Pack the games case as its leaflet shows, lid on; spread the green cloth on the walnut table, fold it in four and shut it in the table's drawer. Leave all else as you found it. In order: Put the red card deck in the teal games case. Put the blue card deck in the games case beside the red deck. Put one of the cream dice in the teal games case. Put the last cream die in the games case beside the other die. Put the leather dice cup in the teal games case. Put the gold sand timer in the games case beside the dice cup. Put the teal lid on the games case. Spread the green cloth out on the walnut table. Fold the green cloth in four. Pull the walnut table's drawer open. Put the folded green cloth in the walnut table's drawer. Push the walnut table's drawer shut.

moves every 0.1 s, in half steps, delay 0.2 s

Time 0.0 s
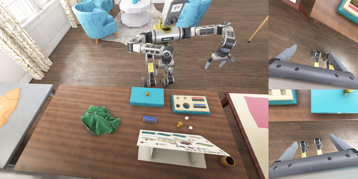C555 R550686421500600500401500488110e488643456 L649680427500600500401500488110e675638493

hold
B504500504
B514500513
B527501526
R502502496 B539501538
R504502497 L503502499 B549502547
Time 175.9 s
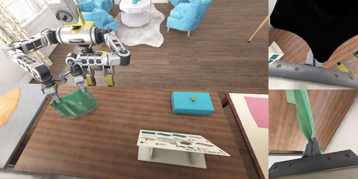C555 R370657343498594467543471415004e312603401 L406657360498595468456528585004e475619396

R493504505491548482500e488492505 L512504435489550481500
R493502505492542485500 L512502445490542484500
R496504504494530490500 L507502463492530489500
R496502503496518494500 L504502479495518493500
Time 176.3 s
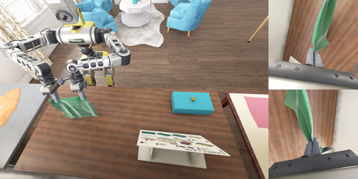C555 R368657344497592460504460408004e308602402 L409657345497592461495539592004e476619397

L503500490
hold
L500500500500500500500
hold
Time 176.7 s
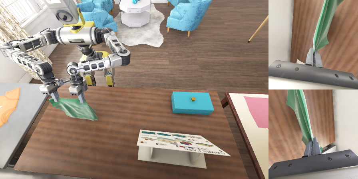C555 R368657344496591458492458410004e307602402 L410657341496591458508542590004e475619396

hold
hold
hold
hold
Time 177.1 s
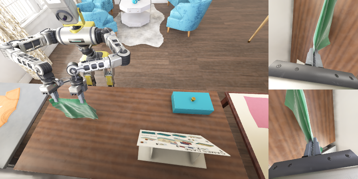C555 R368657344496591458492458409004e307602402 L410657341496591458508542590004e475619396

hold
hold
hold
hold
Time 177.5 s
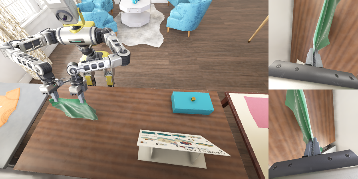C555 R368657344496591458492458409004e307602402 L410657341496591458508542590004e475619396

hold
hold
hold
hold
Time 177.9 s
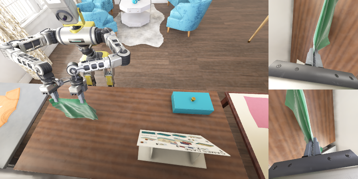C555 R368657344496591458492458409004e307602402 L410657341496591458508542590004e475619396

hold
hold
hold
hold
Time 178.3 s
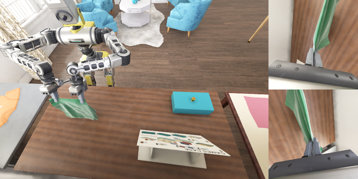C555 R368657344496591458492458409004e307602402 L410657341496591458508542590004e475619396

hold
hold
R501510512498500499500 L503510513498500499500
R502522528496500500500 L502522528496500500500
R504538547495500502500 L505536545496500500500
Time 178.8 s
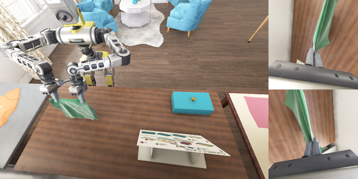C555 R368657344496591458492458409004e307602402 L410657341496591458508542590004e475619396

R504548560493502501500 L505548558494500499500
R504554564494502499500 L506556563494500499500
R503556566496500500500e494512499 L505556565493500501500
R505558567495500502500e504514496 L505556563
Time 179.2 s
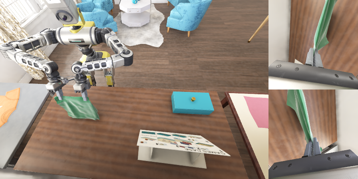C555 R369665353496589455492454411004e304604403 L410665350496589455508546589004e480623399

R505558565e508520493 L505558563496500500500
R505560563497500501500 L505562563
R504562560 L505562561
R504564560 L505562561
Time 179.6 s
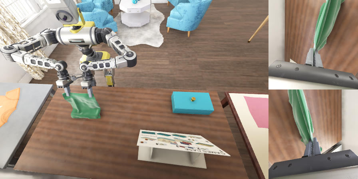C555 R370677368495587451492451413004e304607402 L412677364495587451508550587004e486629403

R504564560 L504564560
R504564560 L505566558
R504564560 L506564559
R504564560 L505564561
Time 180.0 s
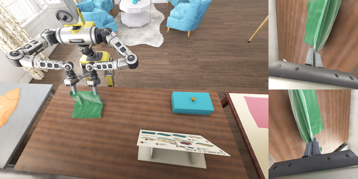C555 R371691381495587450492450414004e308616400 L413691378495587450508550586004e487637406

R504562560e534548495 L505562558
R504558555 L504558555
R503552553 L505552554
R503544548 L503544548
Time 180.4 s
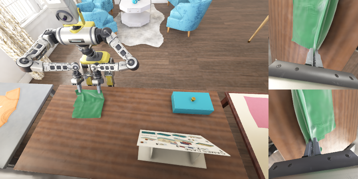C555 R372705394495587450492450414004e314627398 L414705390495587450508550586004e488647410

R504536542 L504536542
R502528532 L502528532
R500518522 L502520523
R501510512
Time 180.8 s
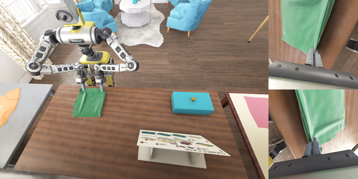C555 R373715405495587450492450414004e320637398 L415715401495587450508550586004e487654414

hold
hold
L500500500
R500500500500500500509 L502500501500500500508
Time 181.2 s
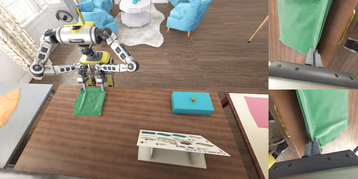C555 R374718408495587450492450414004e321641399 L415718404495587451508550586004e487656415

R500498504505500498500 L502500505504500500500
R500496509510500498511 L500498509510500498519
R499494511512500499500 L497496510512500499500
R500494513516500499500 L499494511516500499500
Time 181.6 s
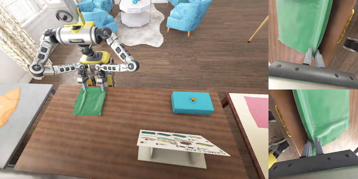C555 R374718408496588452492452413024e321640399 L416718405496588453508548588024e487656415

R501484521528500498500 L502482519528500498500e503474486
R499468524538500499508 L504468524538500496507e505462480
R493454514539500497500 L505454516539500497500
R484444501535500497513 L507444499535500497513
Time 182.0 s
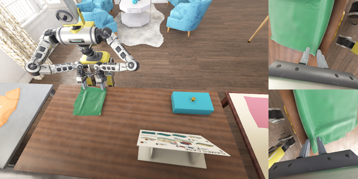C555 R374715412497595468491468406032e317638399 L416715408497595468508532594032e488653413

R471434481524500496500 L511436479525500499500
R461428462516500499513 L514430462516500499513
R455426455512500499500e433436527 L517426453514500498500e507472499
R453428454512500499509 L516426450512500499509e507454495
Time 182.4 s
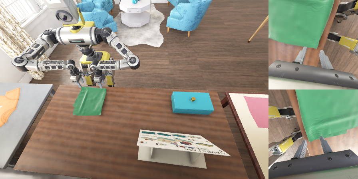C555 R369702410499599490491490401057e304627401 L418702406499599489509511599057e490643410

R458436459509500500500 L513436455509500500500e506446492
R466446465507500499503 L512446463507500499503
R477462475506500501500 L508462475507500499500
R487478485 L505478485
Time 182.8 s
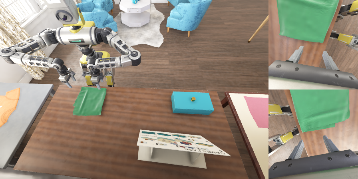C555 R359687401500600497491497400070e290615408 L421687396500600497509503600070e492633409

R495490493 L502490492
L501498498
hold
hold
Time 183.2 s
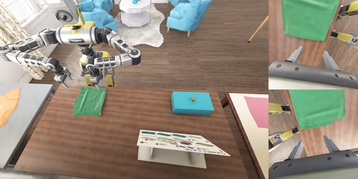C555 R357682398500600500491500400070e287612410 L422682393500600500509500600070e492630409

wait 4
R503508490500488500500 L498508490500488500500
R505518476500474500497 L497518479500476500495
R511530461500458500500 L496530462502462501500
R515538447500444500500 L494538450500450500495
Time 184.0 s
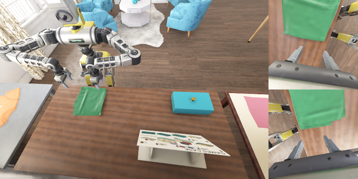C555 R357683398500600500494500400070e288612410 L421683392500600499506501600070e492630409

R517544444500438500500 L493542447500444500500
R518544442500436500496 L493542447500442500496
R517542444500436500500e534520481 L493542447500442500500
R515542443498436499500e534520481 L494542445498442499497
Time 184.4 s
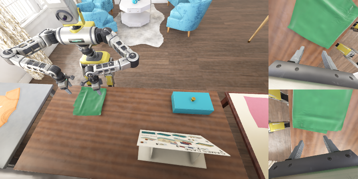C555 R360691387500600500532500405067e293617406 L420690382500600500471500596061e488634406

R515542443498436499500e535524484 L493544447498442499500e487514491
R517544444498436499497e539528484 L491542446498444499496e469516482
R518542442498436499500e540530487 L491540446500444500500
R515542443500436500500e545530487 L493542447500442500496
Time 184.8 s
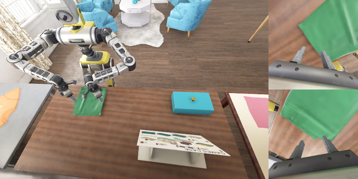C555 R363700375500600501572500431063e300623402 L418700371500600500433500574054e483639403

R517544444500436500500e548530488 L493542447498442499500
R517544444498438499496 L492542449498444499497
R514540449498444499500 L493542452497450501500
R512540459498452499500 L495542462497460501500
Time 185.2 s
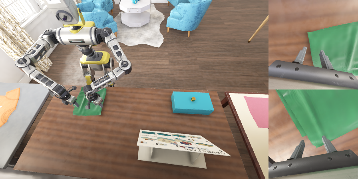C555 R366710362500600501596500472060e310629399 L416709359501600501408500538046e475644400

R508538475498472499500 L497536479500476500500
R503530490498490499500 L499530493
R501520498 L501520498
R500512500 L500512500
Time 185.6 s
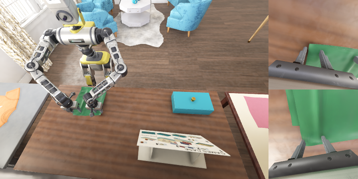C555 R369719353500600501600500506056e319637398 L415718351500600501400500509043e467648398

hold
R500510500500500500490 L498506499500500500493
R502510501 L487506500
R502508501500500500490 L477506502500500500481
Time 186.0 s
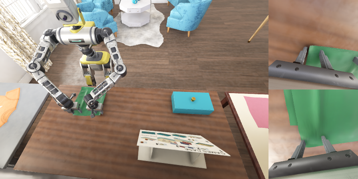C555 R369721353500600500600500506056e320638398 L415721351500600500400500509043e466649398

R504510500500500500490 L473506505
R504510500500500500490 L478506505501500498490
R504508500500500500490 L484506505501502498490
R503508499500500500490 L494506504501502498495
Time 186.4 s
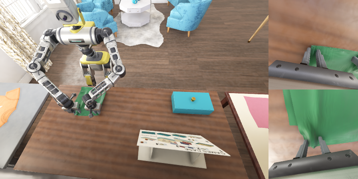C555 R370721353500600500600500507036e321638398 L411721351499600500400500508020e464650398

R502508501500500500490 L499506502502500501495
R499510502500500500491 L500506500502500501500
R500510500500500500492 L499506502
R500510500500500500495
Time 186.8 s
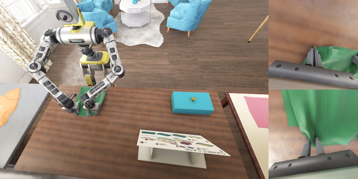C555 R370721353500600500600500507017e321638398 L409721351500600500400500509003e463650397

R499510502500500500494
R499510502500500500495
hold
hold
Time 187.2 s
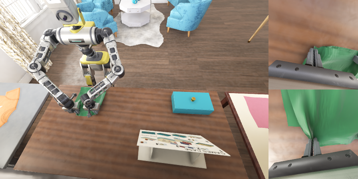C555 R370721353500600500600500507005e321638398 L409721351500600500400500509003e463650397

R499506502 L499504502
R499504502502500501490 L500500500
hold
R499504502
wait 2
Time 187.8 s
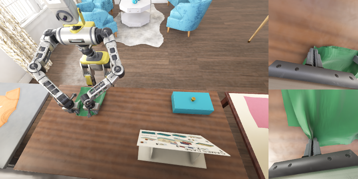C555 R370721353500600500600500507004e322638398 L409721351500600500400500509003e463650397

R499494506 L498492504503500499500
R501482512504502500500 L498480508504500500500
R501468516507502499500e494478495 L497466514506500501500
R504460520510500498500 L501460516509500500500
R501468516 L500468513507500499500
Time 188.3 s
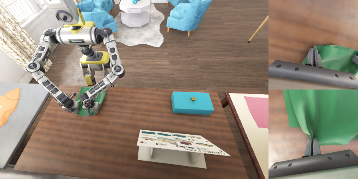C555 R370718354500600502600500507004e321637398 L409718353500600503400500509003e463649397

R502480510504500500500 L500482509505500498500
L500492504
hold
R500500500
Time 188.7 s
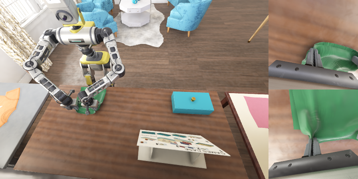C555 R371712357501600507600499507004e319633398 L409712355501600507400500509003e464647396

hold
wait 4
R501488512503500499500 L500488513502500501500
R502474528504500500500 L502474528504500500500
R504454547509500500500 L504454547507500499500e528478503
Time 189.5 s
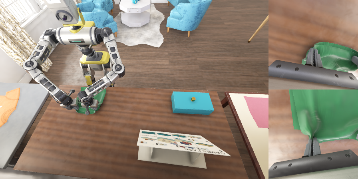C555 R371712357501600507600499507004e319633398 L409712356501600507400500509003e464647396

R505440563512500499500 L505442563511500501500
R505434570512500499500e470460503 L505436570512500499500
R505436572513500500500 L506436572513500497500
R504436573513500500500 L505436574514500498500
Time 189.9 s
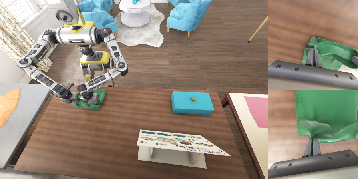C555 R372701368502599513600498507004e313628398 L410701367501599513400500509003e470643397

R505436574514500498500 L505436574515500501500
R506438577516500499500 L505436574513500500500
R505438574516500499500e486470506 L505438574514500498500e522464504
R505442576516500499500 L505440579516500499500e519456503
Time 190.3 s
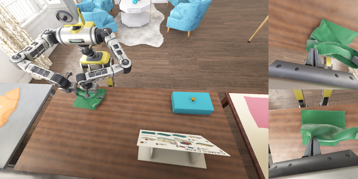C555 R374687384503597522600496506004e307621399 L411687383502597522400499509003e476639399

R505444579516500499500 L505444580517500497500e521456504
R507450584518500500500 L505450583519500498500e518458504
R506460586516500499500 L506458586519500498500
R505480585512500499500 L506480586513500500500
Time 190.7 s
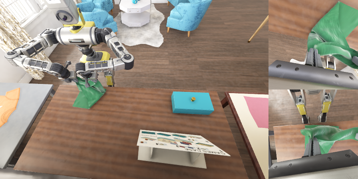C555 R375674401503594533600495506004e304615401 L413674400503594533400500509003e480631400

R506500581507500499500 L505502583
R507518571502500501500e504500497 L504518573
R505528558497500501500 L502526559498500499500
R502524541496500500500 L503524539496500500500
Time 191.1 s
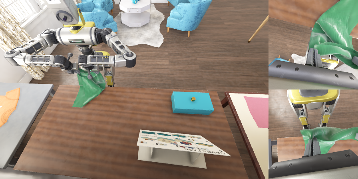C555 R377671420504592540600494505004e303615401 L415671418503592539400500509003e484629402

R502516523 L502516523
R502506510 L501506512
R501502503
hold
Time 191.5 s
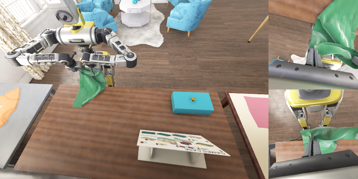C555 R377676427503593537600494506004e304615401 L415676426503593537400500509003e485631403

hold
hold
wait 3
R498500486494500499500 L499502484493500501500
R498502468487500500500 L497502465487500500500
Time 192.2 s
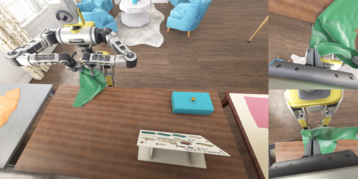C555 R378676428503593537600494506004e304615401 L415676426503593538400500509003e485631403

R495506446479500501500 L495504446479498501500
R495510430472500502500 L495510430472500502500
R495518424470500503500e502482501 L495520424470500503500
R495528426470500503500e504486500 L496528427470500503500
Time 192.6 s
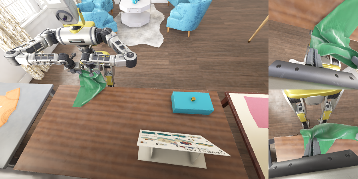C555 R377677419503596526600495506004e304614401 L414677417502596526400500509003e485630403

R496530436474500503500 L496530436474500503500
R497526447479500501500 L496526449479500501500
R497518465485500499500 L497520465484500501500
R496512480491500500500 L497512479491500500500
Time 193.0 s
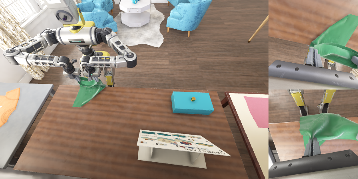C555 R375682404500600506600499507004e305612401 L413682402500600506400500509003e485630403

R500504491496500500500 L500504491496500500500
hold
R500500500 L500500500
hold
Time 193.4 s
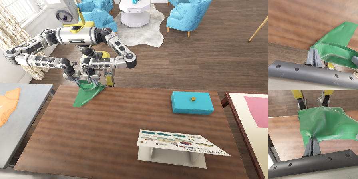C555 R375685400501600500600499507004e305612401 L413685398500600500400500509003e485631403

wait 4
R499508488 L501510489
R496520476502500501500 L500520478503500499500
R495534462506500501500 L499534462507500499500
R495544448507500499500 L499544448509500500500
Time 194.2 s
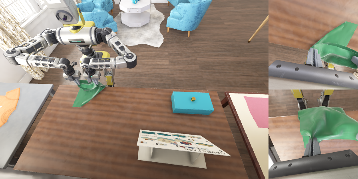C555 R375685399501600500600499507004e304613401 L413685397500600500400500509003e485632403

R494548441507500499500 L500548442507500499500
R493548443506500501500 L498548441506500501500
R492548445504500500500e516526495 L499548444506500501500e489514495
R493546447504500500500 L499546448504500500500e475512488
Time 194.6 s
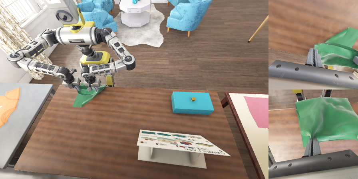C555 R373694389501600506600499507004e305619400 L412694387501600506400500509003e482636402

R495544453504500500500 L499544453503500499500
R495544457 L499542457503500499500
R495542462 L501540462
R495540466 L500540464
